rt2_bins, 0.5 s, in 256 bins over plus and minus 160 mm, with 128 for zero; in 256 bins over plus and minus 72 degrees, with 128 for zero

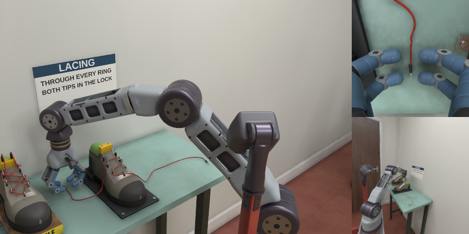R 779 470 15, -1 0 -100, -14 99 0, 21, tips 19 -18 131, 18 18 131, -18 18 130, -18 -18 130. Base. Camera -189 696 697, 76 -51 -41, -55 -84 2

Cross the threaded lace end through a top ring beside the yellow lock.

0 119 127 113 127 127 125 213 128 128 128 128 128 128 128 128 128 128 128 128 128 128 128
